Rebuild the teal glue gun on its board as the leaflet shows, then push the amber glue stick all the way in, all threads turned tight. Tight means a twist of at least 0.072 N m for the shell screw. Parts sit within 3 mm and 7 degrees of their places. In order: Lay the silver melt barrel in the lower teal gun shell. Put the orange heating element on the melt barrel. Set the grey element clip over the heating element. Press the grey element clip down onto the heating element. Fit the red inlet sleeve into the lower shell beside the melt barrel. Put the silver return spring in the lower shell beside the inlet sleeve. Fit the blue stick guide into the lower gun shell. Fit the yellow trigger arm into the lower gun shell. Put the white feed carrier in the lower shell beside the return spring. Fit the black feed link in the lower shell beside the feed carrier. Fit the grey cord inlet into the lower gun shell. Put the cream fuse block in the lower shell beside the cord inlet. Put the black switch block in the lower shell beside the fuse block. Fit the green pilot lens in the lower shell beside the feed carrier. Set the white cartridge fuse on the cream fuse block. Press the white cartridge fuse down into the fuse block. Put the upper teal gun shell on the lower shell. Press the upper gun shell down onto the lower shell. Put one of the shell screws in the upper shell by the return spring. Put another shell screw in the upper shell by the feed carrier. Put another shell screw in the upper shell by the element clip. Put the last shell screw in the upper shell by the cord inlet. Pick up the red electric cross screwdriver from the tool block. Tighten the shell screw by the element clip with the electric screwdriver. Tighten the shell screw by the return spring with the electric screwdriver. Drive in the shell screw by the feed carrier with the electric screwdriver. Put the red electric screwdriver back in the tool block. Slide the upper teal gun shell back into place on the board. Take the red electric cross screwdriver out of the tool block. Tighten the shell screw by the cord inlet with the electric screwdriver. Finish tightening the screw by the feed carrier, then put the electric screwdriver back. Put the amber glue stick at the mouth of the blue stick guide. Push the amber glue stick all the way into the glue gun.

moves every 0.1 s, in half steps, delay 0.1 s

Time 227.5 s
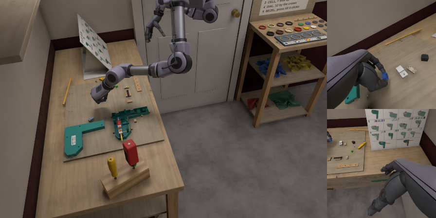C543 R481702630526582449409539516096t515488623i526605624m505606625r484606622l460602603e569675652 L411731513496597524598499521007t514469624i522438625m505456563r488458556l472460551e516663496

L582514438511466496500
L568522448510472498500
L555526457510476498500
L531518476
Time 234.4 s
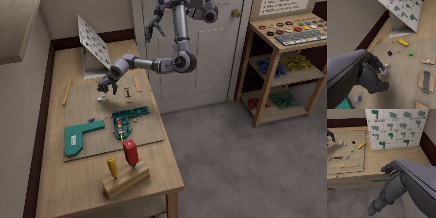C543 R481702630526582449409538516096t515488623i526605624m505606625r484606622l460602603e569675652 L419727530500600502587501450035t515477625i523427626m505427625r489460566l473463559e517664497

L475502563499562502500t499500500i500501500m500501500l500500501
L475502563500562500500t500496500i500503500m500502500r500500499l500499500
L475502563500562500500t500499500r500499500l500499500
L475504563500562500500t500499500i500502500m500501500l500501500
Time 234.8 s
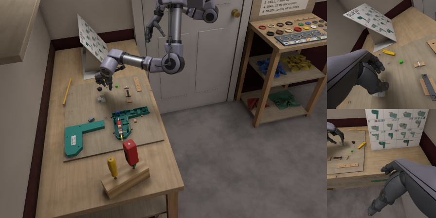C543 R481702630526582449409538516096t515488623i526605624m505606625r484606622l460602603e569675652 L414728543500600502556502417033t515477624i523429626m505428625r489460566l473462560e504671507

L475506563497562500500t500495499i500504499m500503499r500500499l500500499
L474506562497560500500t500499500i500501500m500500501r500501500l500501500
L474508564500562500500t500501500i500499500m500501500r500500501
L474510564500562500500r500500501l500500501
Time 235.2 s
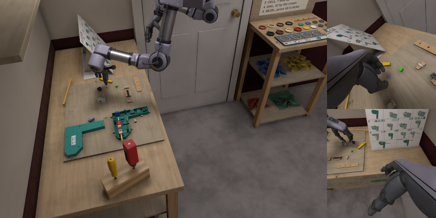C543 R481702631526582449409538516096t515488623i526605624m505606625r484606622l460602603e569675652 L408729557500600501513501401026t515473624i522433625m505431625r489460565l473462559e488676524

L475512563497560500500i500499500m500501500
L476516561497558500500
L478524557499554502500
L485520539499538502500
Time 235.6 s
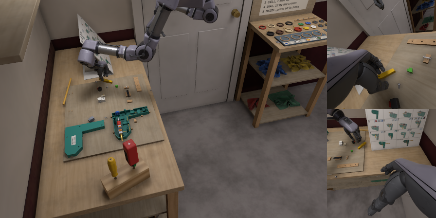C543 R481702631526582449409538516096t515488623i526605624m505606625r484606622l460602603e569675652 L403732571500600500468501405029t515475624i522431625m505431625r489460566l473462560e470673545

hold
L500502500500504500500
hold
hold
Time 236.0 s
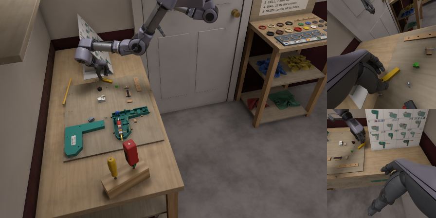C543 R481702630526582449409538516096t515488623i526605624m505606625r484606622l460602603e569675652 L401734576500600500452500412029t515475624i522431625m505431625r489460566l473462560e463670552

L506504502500498500500
L520510504500496500500
L520522504
L511536502
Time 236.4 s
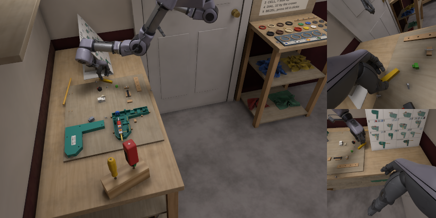C543 R481702631526582449409538516096t515488623i526605624m505606625r484606622l460602603e569675652 L403735576500600500453500412029t515475624i522431625m505431625r489460566l473462560e466671552

L500534500
L500522500
L500508500
hold
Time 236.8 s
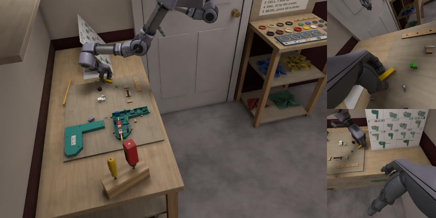C543 R481702631526582449409538516096t515488623i526605624m505606625r484606622l460602603e569675652 L404742576500600500453500412029t515475624i522431625m505431625r489460566l473462560e465671553

hold
Lt500499500i500502500m500502500
Lt500496500i500504500m500505500
Li500504500m500505500
Lt500496500i500504500m500505500
Lt500496500i500505500m500505500
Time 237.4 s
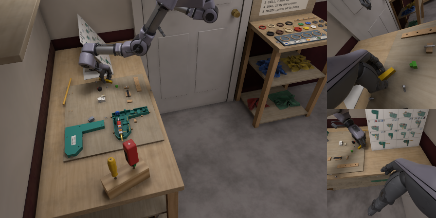C543 R481702631526582449409538516096t515488623i526605624m505606625r484606622l460602603e569675652 L404742576500600500453500412022t515472624i522434625m505435625r489460566l473462560e465671553

Lm500505500
Lt500496500i500505500m500505500
Lt500501500i500505500m500501500
Lt500499500i500501500m500502499
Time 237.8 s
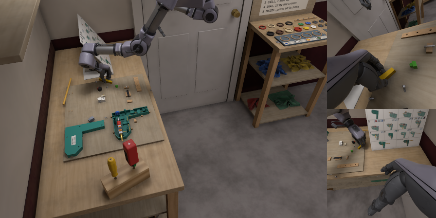C543 R481702631526582449409538516096t515488623i526605624m505606625r484606622l460602603e569675652 L404742576500600500453500412014t515469624i522439625m505440626r489460566l473462560e465671553

Lt501491498i500503499m500505498r500500499l500500499
Lt502483495i500505498m500508497r500500497l500500497
Lt502479493i499509497m500510496
Lm500510495r500500497l500500497
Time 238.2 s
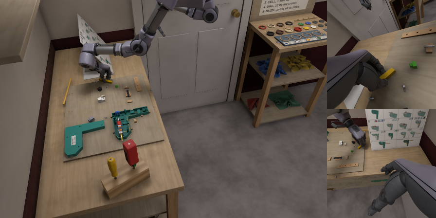C543 R481702631526582449409538516096t515488623i526605624m505606625r484606622l460602603e569675652 L404742576500600500453500412012t515468624i522440625m505441626r489460565l473462559e465671553

Lt502480493i499510496m500511495r500500497
Lr500500497l500500498
Lr500500497l500500498
hold
